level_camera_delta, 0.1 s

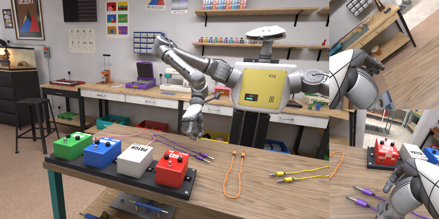R 152 315 720, 22 95 -22, -68 -1 -73, 12, tips 16 31 123, 18 71 124, 7 47 80, -11 44 71. L 769 95 507, 0 100 0, 32 0 95, 104, tips 9 10 133, 25 -112 135, 6 -113 135, -11 -113 131. Base. Camera 382, 1 26 96, 100 -5 0

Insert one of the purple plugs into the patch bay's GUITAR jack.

R509513497501498500501t500500500m500500499r500500500 L500500500500500500500 B500500500
